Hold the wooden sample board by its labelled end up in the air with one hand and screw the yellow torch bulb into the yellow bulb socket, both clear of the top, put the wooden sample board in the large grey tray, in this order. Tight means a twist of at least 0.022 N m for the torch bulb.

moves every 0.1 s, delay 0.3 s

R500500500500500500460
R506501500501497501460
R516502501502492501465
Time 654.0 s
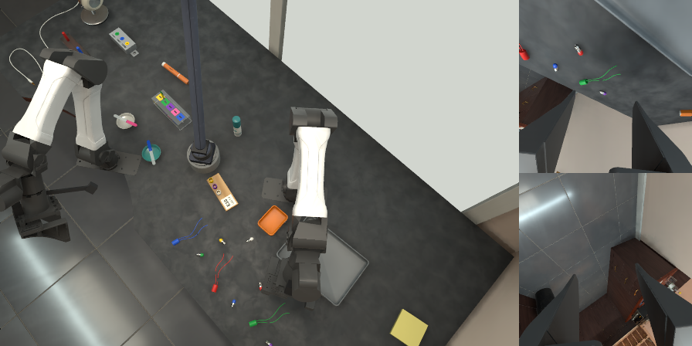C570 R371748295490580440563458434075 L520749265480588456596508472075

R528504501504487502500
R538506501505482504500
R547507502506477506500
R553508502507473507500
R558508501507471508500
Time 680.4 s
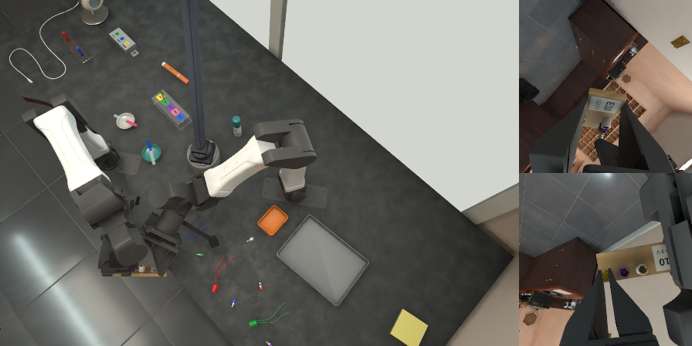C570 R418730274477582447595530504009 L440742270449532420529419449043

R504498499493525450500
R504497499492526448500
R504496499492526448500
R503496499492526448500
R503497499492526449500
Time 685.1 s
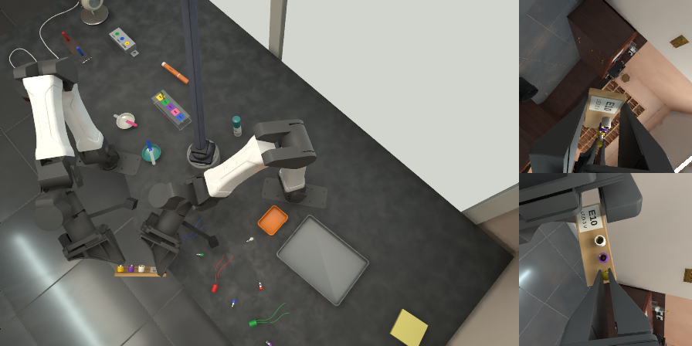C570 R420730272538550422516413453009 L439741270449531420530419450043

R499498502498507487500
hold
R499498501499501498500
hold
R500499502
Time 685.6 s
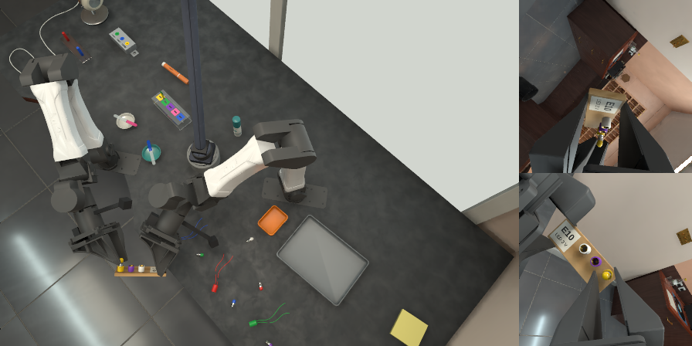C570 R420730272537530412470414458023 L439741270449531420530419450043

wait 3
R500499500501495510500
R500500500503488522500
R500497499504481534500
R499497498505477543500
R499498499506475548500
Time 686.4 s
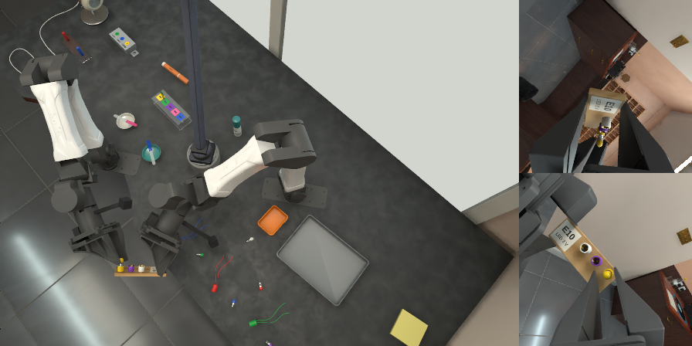C570 R420731273537532413475413457023 L439741270449531420530419450043

R497499500507474549500
R499500502508473550500
R499500503508473550500
R498500503507473551500
R497499502507474550500
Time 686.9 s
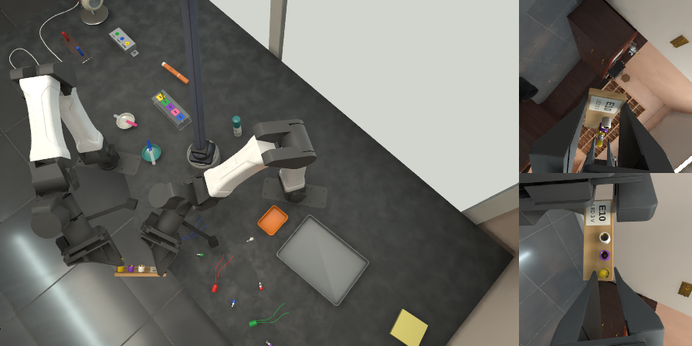C570 R419730272532565431553428456023 L439741270449531420530419450043

R498499502506477545500
R498499502505479540500
R499499502504484531500
R500498500503488522486
R500499499502493513500
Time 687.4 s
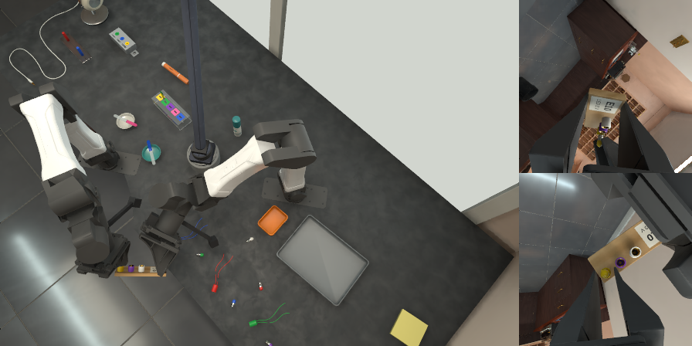C570 R419730273494584446599499487023 L439741270449531420530419450043

hold
R500500500
hold
hold
R500500500501500502497
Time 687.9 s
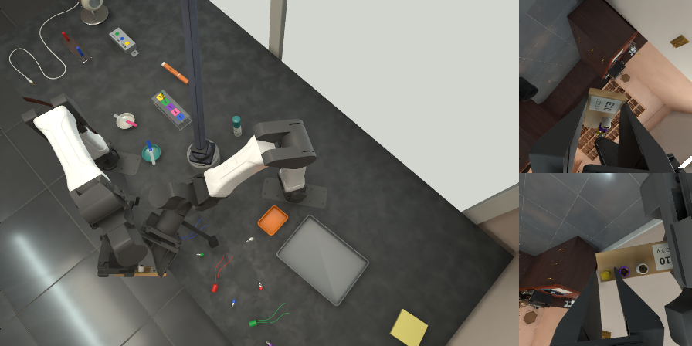C570 R418730274476581446595531505023 L439741270449531420530419450043

hold
R500500500500500500500
R500499500499504492500
R502499500497510481500
R503499500495517466500
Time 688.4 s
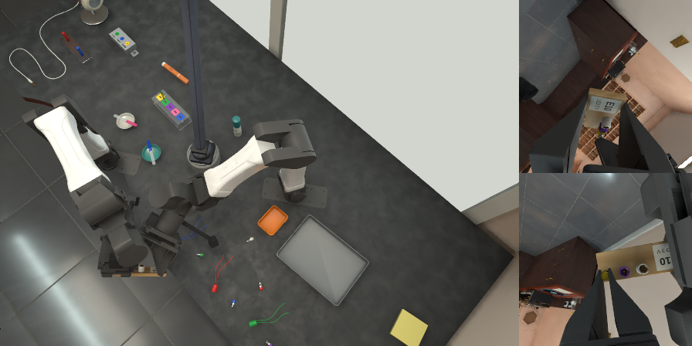C570 R418730274476581447595531505009 L439741270449531420530419450043

R504499500493522456500
R505498499492524450500
R505497499492525449500
R504495499492526448500
R503494499492526447500
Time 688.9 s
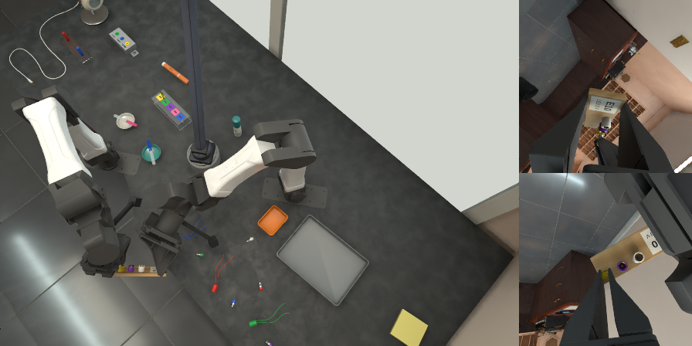C570 R418730273496584446598494483009 L439741270449531420530419450043

R503494499491526448500
R502495499491526449500
R501496499492524453500
R501497500493520459500
R500498500495516468500
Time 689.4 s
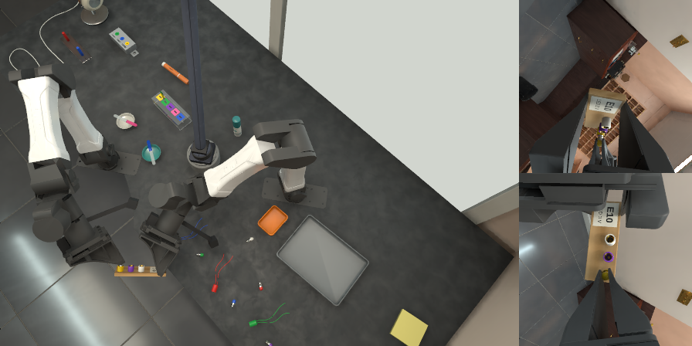C570 R420731273534562429544423453009 L439741270449531420531419450043

R499497501496512477514
R499498501497507487500
hold
R499499501499501498500
hold
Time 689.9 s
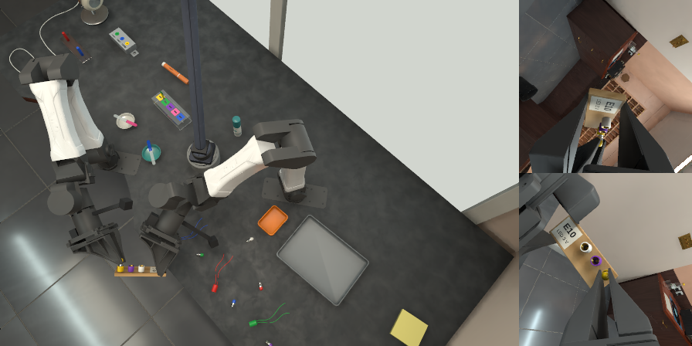C570 R420730272537531413475413458014 L439741270449531420531419450043

hold
R500500501501495510500
R500501500503488522500
R500498499505481535500
R499496497505477543500
R499497499506475547500
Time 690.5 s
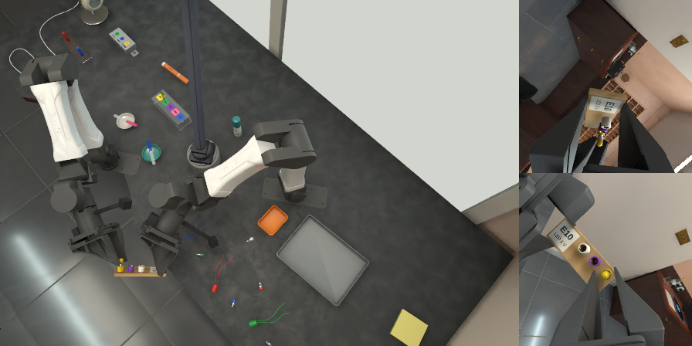C570 R420730272537531413475413458023 L439741270449531420531419450043

R498500501507474550500
R498501503508473550500
R498501503508473550500
R498500503507473551500
R499499503507474550500
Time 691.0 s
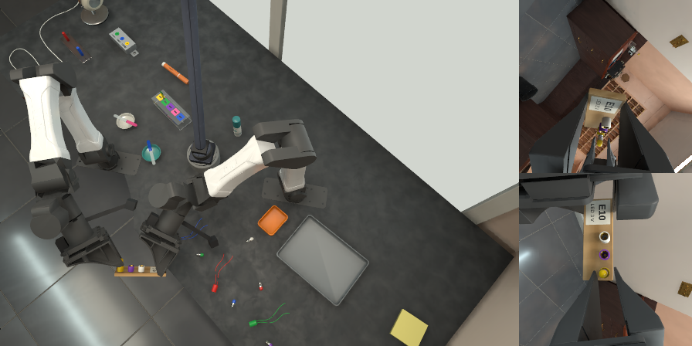C570 R419730272532565431553428456023 L439741270449531420531419450043

R498499502506476546500
R498499501505480539500
R499499501504484531500
R501498500503489523485
R500499500502493514500
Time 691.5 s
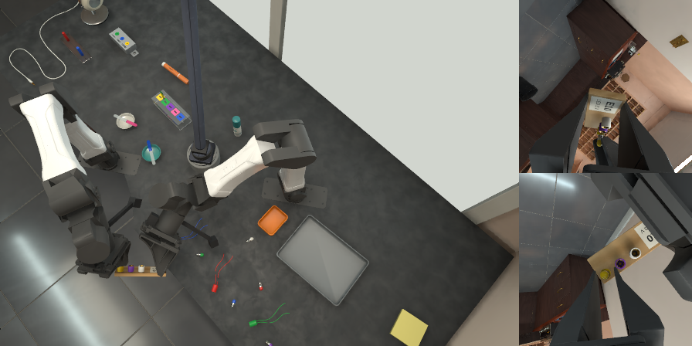C570 R419730273494584446599499488023 L439741270449531420531419450043

hold
R501500500
R501500500500500500500
R501500500499504492497
R502500500498510481500
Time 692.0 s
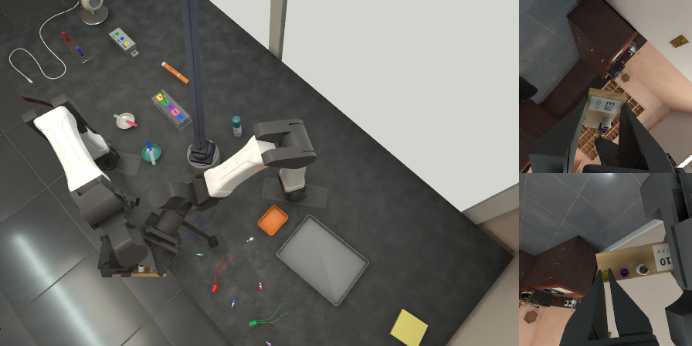C570 R418730273476581446595531505009 L439741270449531420531419450043

R504499501495516466500
R504498500493522455500
R504497500493525450500
R504496499493525448500
R504495499492526448500
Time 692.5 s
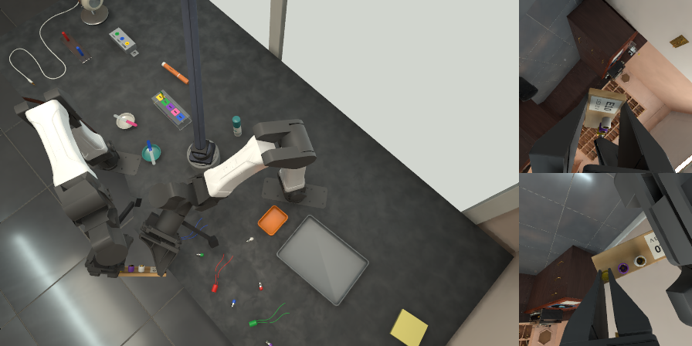C570 R418730273492584446599502488009 L439741270449531420530419450043

R503495499491526449500
R502495499491527448500
R501495499492526449500
R500496499493523453500
R500497500493521459500
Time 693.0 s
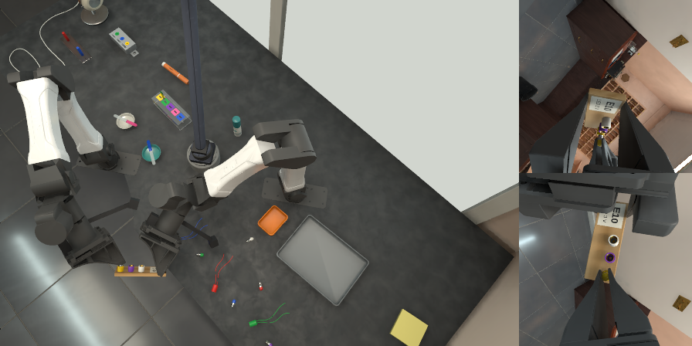C570 R419731273531565431552428455009 L439741270449530420531419450043

R500498501495516469500
R498498501496512477514
R499498501497507487500
R499499502
R500498502499501498500
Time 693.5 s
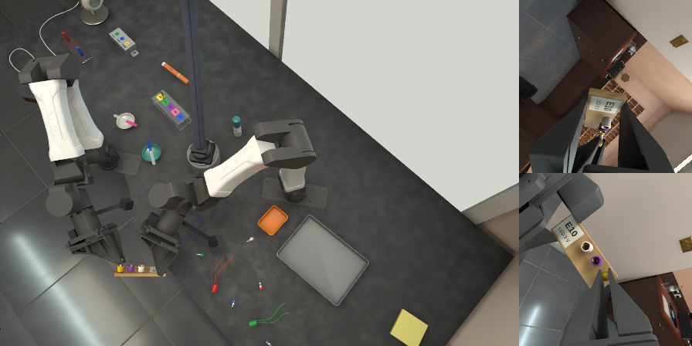C570 R420730272538533414479412457010 L439741270449530420531419450043

hold
hold
R500500500501495510500
R500501500503488522500
R500498499505481535500
R498497498506478543500
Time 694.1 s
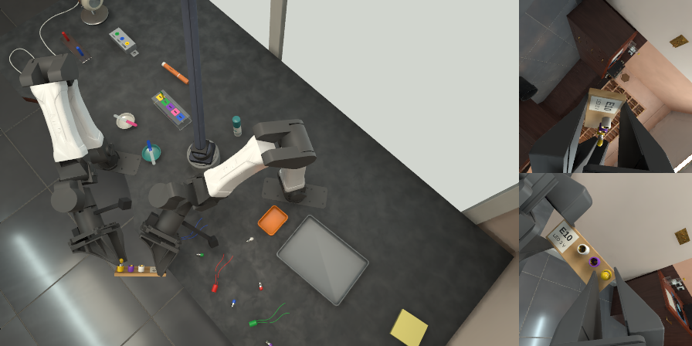C570 R420729272537529412470414459023 L439741270449530420531419450043

R498498499506475547500
R497500501507474550500
R499501502508473550500
R499500503508473551500
R498500503507473551500
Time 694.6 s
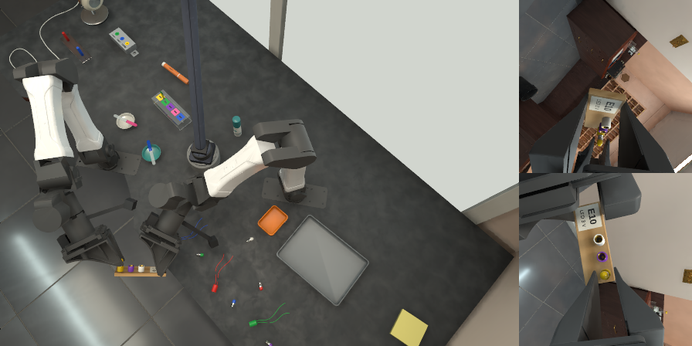C570 R419730272536558427536419453023 L439741270449530420531419450043

R498499503507474550500
R498499502506477545500
R498499501505480539500
R499499501504484531500
R500498500503488523486
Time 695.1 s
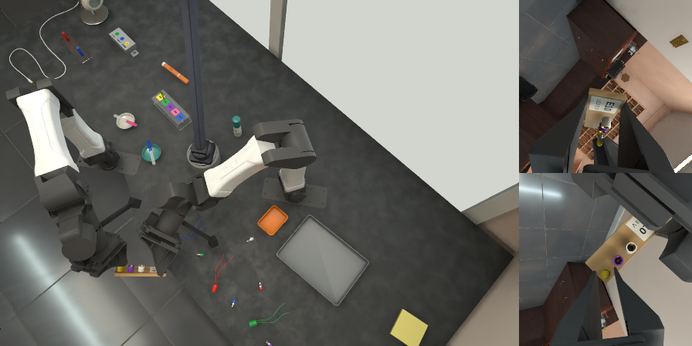C570 R419730273502583445597485480023 L439741270449530420531419450043

R500499500502493513500
hold
R501500500501499502497
hold
R500500500
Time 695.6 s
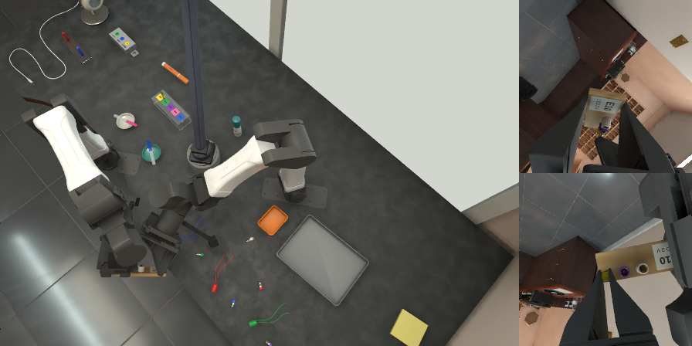C570 R418729273476581446595531504010 L439741270449530420531419450043

R500500500500500500500
R501500500499504492500
R502500501497510481500
R503499501495516466500
R503498500494521456500
R504498500493524450500
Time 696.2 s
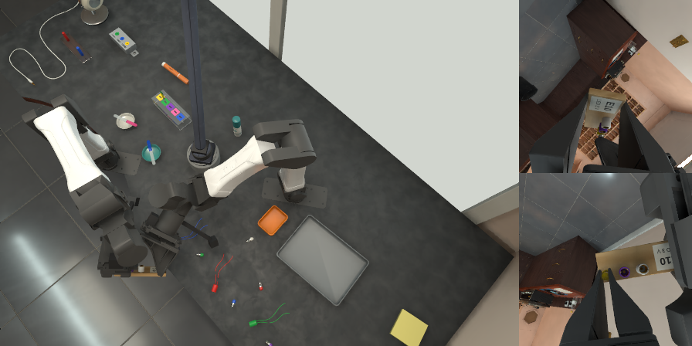C570 R418730273477581447596529503009 L439741270449530420531419450043

R504497500492526448500
R504496499492526448500
R503495499492526448500
R502495499492526448500
R502495499492525450500
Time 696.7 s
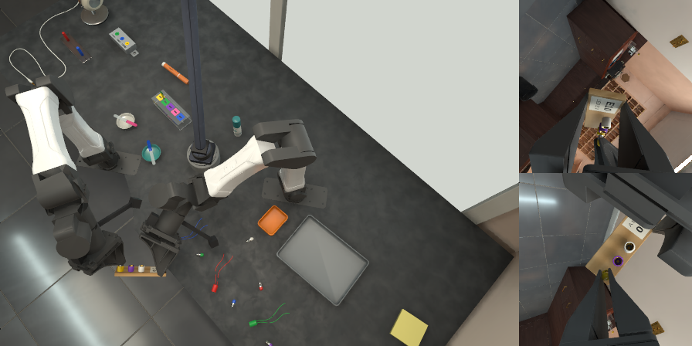C570 R419731273515579441586460468009 L439741270449531420530419450043

R501496500493523454500
R500497500493521459500
R500497501495516468500
R499497501496512477514
R499498502497507487500
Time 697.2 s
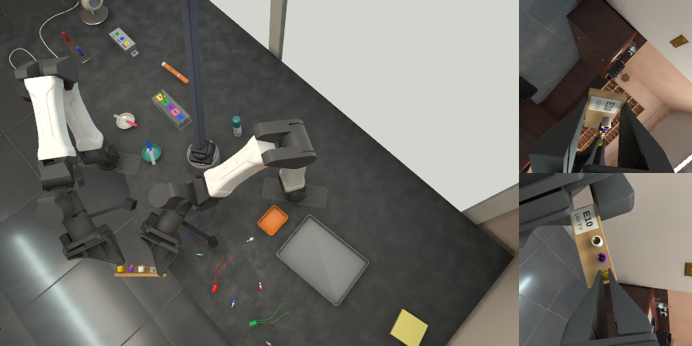C570 R420730272539546420508412453009 L439741270449530420531419450043

hold
R500498502499501498500
hold
hold
hold
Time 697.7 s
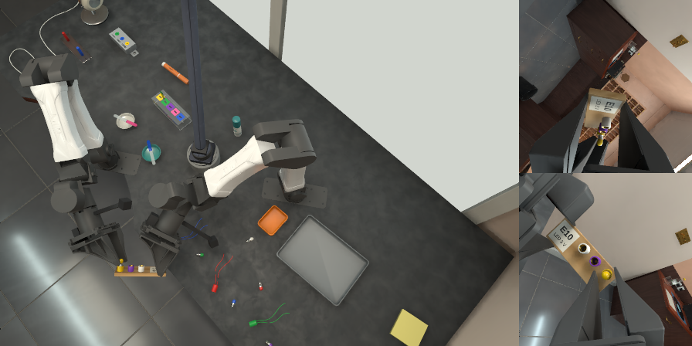C570 R420730272537529412471414459023 L439741270449530420531419450043

R500499500501495510500
R500500500503488522500
R501498499505481535500
R499497498505478543500
R498498499506475547500
R497500501507474549500
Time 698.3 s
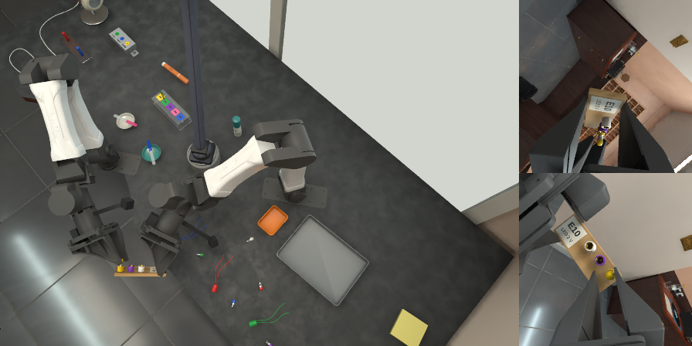C570 R420731273539537416486412455023 L439741270449530420531419450043

R499501502508473551500
R499500503508473551500
R497500503507474551500
R497499502507474550500
R498499502506476546500
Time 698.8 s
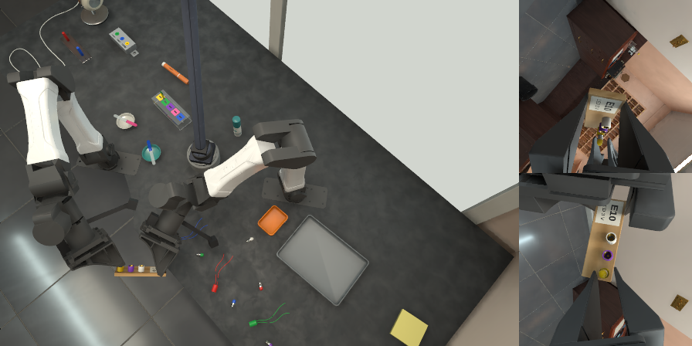C570 R419730272526572435569439460023 L439741270449530420531419450043

R499499501505480539500
R499499502504484531500
R499499500503489522485
R500499500502493513500
hold
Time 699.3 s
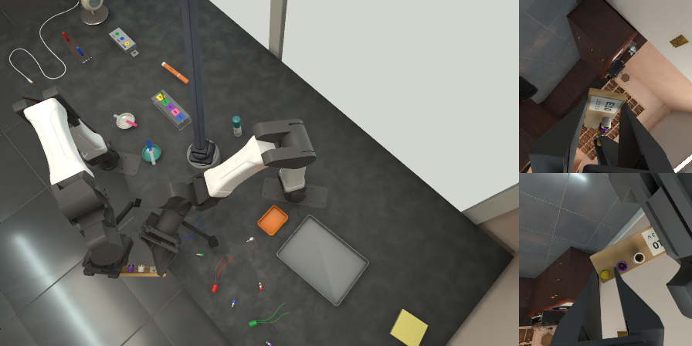C570 R418730273487583446599512494023 L439741270449530420531419450043

hold
R500500500500500500500
R501499500499504492497
R502499500498510481500
R504499500495516467500
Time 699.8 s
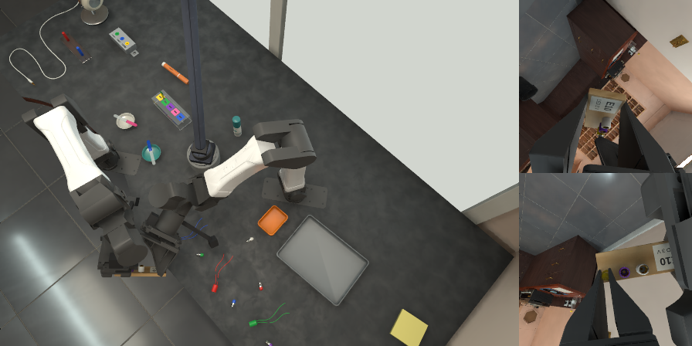C570 R418730273476581446595531505009 L439741270449530420531419450043

R504498500493522456500
R505497499492525449500
R505496499492525448500
R504495498492525448500
R504494498492526448500
